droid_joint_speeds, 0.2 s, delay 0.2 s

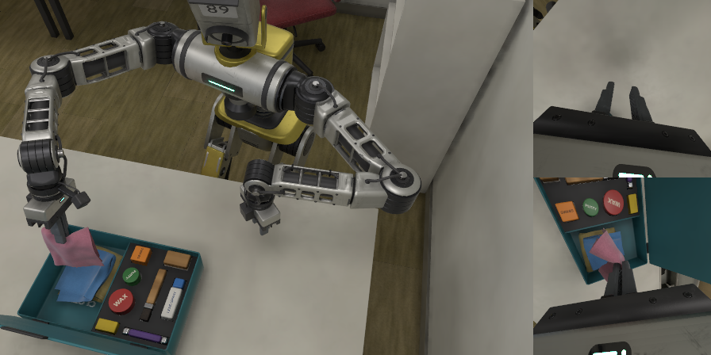R joints 101 24 -87 70 -92 84 -61, 598 -113 248, 31 10 -94, 90 28 33, 3. L joints 88 64 -87 135 91 -91 39, 312 217 131, 0 -1 -100, 53 85 0, 28. Torso joints 330. Base. Camera 786 497 1132, -50 -28 -82, -48 88 0

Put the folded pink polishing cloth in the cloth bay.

[0.01, 0.29, 0.00, 0.23, -0.03, 0.03, 0.13, 1.00, 0.00, 0.01, 0.00, 0.00, 0.00, 0.00, -0.01, 0.74, 0.000, 0.000, 0.000, 0.18]
